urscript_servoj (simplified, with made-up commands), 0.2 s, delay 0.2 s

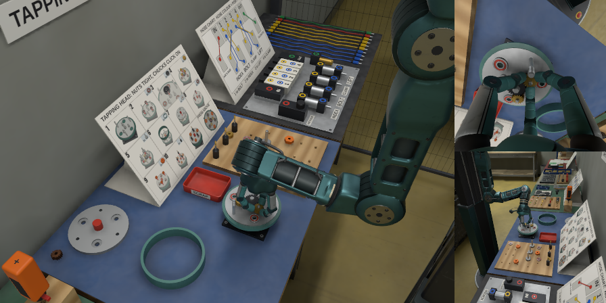R joints -23 -8 114 -42 -109 -92, 324 30 61, 0 0 -100, -22 97 0, 17, tips 0 -16 152, 14 8 152, -15 9 152. Torso joints 827. Base. Camera -31 573 846, 47 -56 -68, -77 -64 -1
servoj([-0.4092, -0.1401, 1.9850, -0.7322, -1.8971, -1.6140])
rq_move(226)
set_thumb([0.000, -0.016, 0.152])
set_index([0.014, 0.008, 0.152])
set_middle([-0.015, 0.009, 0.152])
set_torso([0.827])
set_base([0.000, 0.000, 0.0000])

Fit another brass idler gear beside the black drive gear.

servoj([-0.4093, -0.1407, 1.9846, -0.7318, -1.8960, -1.6126])
rq_move(211)
set_thumb([0.000, -0.020, 0.152])
set_index([0.018, 0.010, 0.152])
set_middle([-0.018, 0.010, 0.152])
set_base([0.000, 0.000, 0.0005])
